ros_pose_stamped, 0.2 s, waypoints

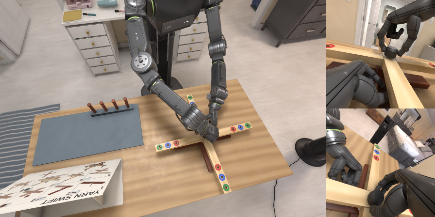R 688 -151 98, -1 -1 -100, 59 81 -1, 28, tips 12 18 104, 21 59 105, 6 58 105, -8 34 56, -18 33 50. L 631 -123 30, 1 -82 -57, -100 -1 0, 5, tips 13 -26 104, 13 -51 105, 5 -37 62, -8 -34 55, -18 -33 50. Base. Camera 799 -442 767, -43 23 -88, 45 89 1
right_pose: {position: {x: 0.6885, y: -0.1511, z: 0.0981}, orientation: {x: -0.310, y: -0.951, z: 0.007, w: 0.001}}
right_gripper: {position: 0.0284}
right_thumb: {thumb_x: 0.0122, thumb_y: 0.0176, thumb_z: 0.1043}
right_index: {index_x: 0.0205, index_y: 0.0589, index_z: 0.1050}
right_middle: {middle_x: 0.0057, middle_y: 0.0583, middle_z: 0.1050}
right_ring: {ring_x: -0.0080, ring_y: 0.0338, ring_z: 0.0558}
right_little: {little_x: -0.0176, little_y: 0.0326, little_z: 0.0499}
left_pose: {position: {x: 0.6314, y: -0.1233, z: 0.0299}, orientation: {x: 0.630, y: -0.623, z: 0.329, w: 0.327}}
left_gripper: {position: 0.0051}
left_thumb: {thumb_x: 0.0130, thumb_y: -0.0264, thumb_z: 0.1041}
left_index: {index_x: 0.0129, index_y: -0.0512, index_z: 0.1054}
left_middle: {middle_x: 0.0053, middle_y: -0.0369, middle_z: 0.0623}
left_ring: {ring_x: -0.0081, ring_y: -0.0337, ring_z: 0.0551}
left_little: {little_x: -0.0181, little_y: -0.0329, little_z: 0.0498}
base: {forward: 0.0000, left: 0.0000, turn_left: 0.000}

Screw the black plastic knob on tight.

right_pose: {position: {x: 0.6858, y: -0.1500, z: 0.0972}, orientation: {x: -0.693, y: -0.721, z: 0.002, w: 0.003}}
right_gripper: {position: 0.0074}
right_thumb: {thumb_x: 0.0165, thumb_y: 0.0534, thumb_z: 0.0900}
right_index: {index_x: 0.0172, index_y: 0.0378, index_z: 0.0988}
right_middle: {middle_x: 0.0044, middle_y: 0.0432, middle_z: 0.0986}
right_ring: {ring_x: -0.0080, ring_y: 0.0338, ring_z: 0.0528}
right_little: {little_x: -0.0176, little_y: 0.0326, little_z: 0.0489}
left_pose: {position: {x: 0.6318, y: -0.1227, z: 0.0260}, orientation: {x: 0.631, y: -0.624, z: 0.326, w: 0.325}}
left_gripper: {position: 0.0044}
left_thumb: {thumb_x: 0.0039, thumb_y: -0.0284, thumb_z: 0.1029}
left_index: {index_x: 0.0119, index_y: -0.0523, index_z: 0.1054}
left_middle: {middle_x: 0.0052, middle_y: -0.0369, middle_z: 0.0619}
left_ring: {ring_x: -0.0081, ring_y: -0.0337, ring_z: 0.0560}
left_little: {little_x: -0.0180, little_y: -0.0329, little_z: 0.0498}
base: {forward: 0.0001, left: 0.0002, turn_left: 0.000}
